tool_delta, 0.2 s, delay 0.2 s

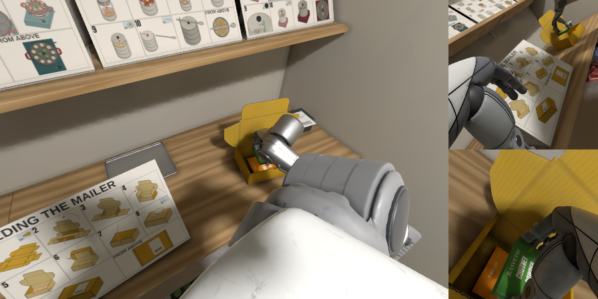R 145 581 540, 7 100 2, -29 0 96, 86, tips 10 1 134, 25 104 137, 7 102 135, -11 102 132. L -445 470 -133, 15 91 40, -32 42 -85, 84, tips 10 0 134, 26 -101 135, 7 -101 135, -11 -44 71. Base. Head -54 46. Camera 697, 0 72 70, 100 0 0

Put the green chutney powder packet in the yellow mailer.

R501503506500500500485t493516500i501500500m500495500r500498500 L500500500500500500501t500500500i500499500m500499500r500500500 B500500500 E500500
